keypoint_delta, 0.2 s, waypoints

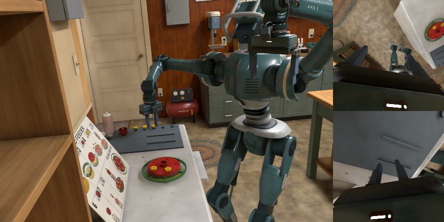R -118 555 1345, 0 100 -1, 83 1 56, 36. L 291 209 799, 0 100 0, -67 0 74, 110. Base. Camera 653, -3 34 94, 100 8 0

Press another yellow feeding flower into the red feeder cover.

R497506555499500501498501504 L500500500500500500500500500 B500500500
